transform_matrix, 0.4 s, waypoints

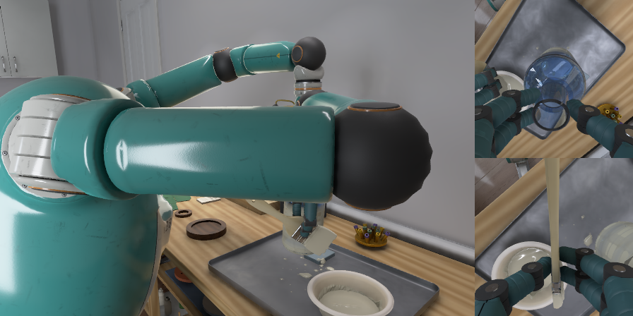R 413 -77 173, -3 13 -99, 23 97 12, 1, tips 0 -8 145, 12 11 146, -12 10 146. L 470 43 279, 0 0 -100, 48 88 -1, 26, tips 0 21 145, 12 -21 146, -12 -22 146. Base. Camera 160 -648 447, 21 96 -21, 98 -22 -3
right matrix: -0.972 0.234 -0.025 0.413 0.229 0.965 0.126 -0.077 0.054 0.117 -0.992 0.173; gripper: 0.001; thumb: 0.000 -0.008 0.145; index: 0.012 0.011 0.146; middle: -0.012 0.010 0.146
left matrix: -0.876 0.483 -0.005 0.470 0.483 0.876 -0.004 0.043 0.002 -0.006 -1.000 0.279; gripper: 0.026; thumb: 0.000 0.021 0.145; index: 0.012 -0.021 0.146; middle: -0.012 -0.022 0.146
base: 0.000 0.000 0.000

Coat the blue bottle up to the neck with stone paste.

right matrix: -0.846 0.284 -0.451 0.442 0.152 0.940 0.307 -0.106 0.511 0.191 -0.838 0.137; gripper: 0.000; thumb: 0.000 0.022 0.127; index: 0.012 -0.013 0.133; middle: -0.012 -0.011 0.136
left matrix: -0.200 0.980 -0.006 0.470 0.980 0.200 0.001 0.043 0.002 -0.006 -1.000 0.280; gripper: 0.011; thumb: 0.000 -0.009 0.131; index: 0.012 0.003 0.135; middle: -0.012 0.002 0.137
